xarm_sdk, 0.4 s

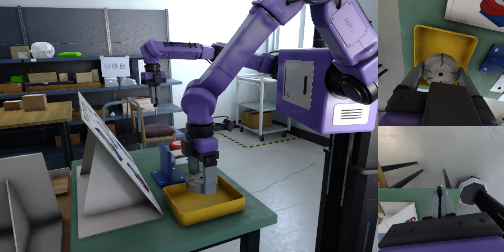R 613 -282 181, 0 0 -100, -88 -47 0, 9. L 493 259 66, 0 0 -100, 29 -96 0, 79. Camera 575 875 385, -9 -96 -27, -99 10 -3
right.set_servo_cartesian([613.3, -282.1, 181.5, -180.0, 0.2, -62.2])
right.set_gripper_position(80)
left.set_servo_cartesian([493.0, 259.0, 66.4, 180.0, -0.2, 17.1])
left.set_gripper_position(717)

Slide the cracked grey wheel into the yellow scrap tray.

right.set_servo_cartesian([613.3, -281.9, 181.7, -180.0, 0.1, -62.2])
right.set_gripper_position(9)
left.set_servo_cartesian([492.1, 257.7, 45.6, 180.0, -0.2, 17.1])
left.set_gripper_position(606)
